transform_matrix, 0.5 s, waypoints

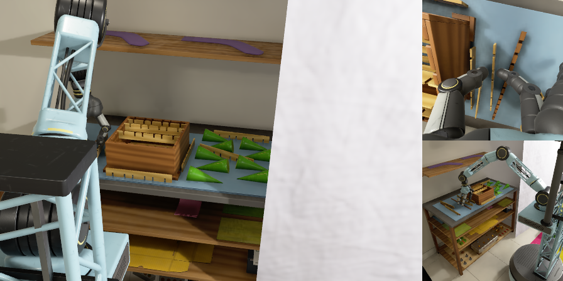R 818 198 86, 2 -13 -99, -9 99 -13, 16, tips 0 -21 176, 30 125 157, 0 18 178, -30 125 157. Base. Camera -562 -349 781, 90 7 -43, 10 -99 4
matrix: -0.996 -0.090 0.015 0.818 -0.091 0.987 -0.133 0.198 -0.003 -0.134 -0.991 0.086; gripper: 0.016; thumb: 0.000 -0.021 0.176; index: 0.030 0.125 0.157; middle: 0.000 0.018 0.178; ring: -0.030 0.125 0.157
base: 0.000 0.000 0.000

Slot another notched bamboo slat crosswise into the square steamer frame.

matrix: -0.997 -0.080 0.005 0.815 -0.080 0.989 -0.123 0.194 0.005 -0.123 -0.992 0.044; middle: 0.000 0.019 0.178
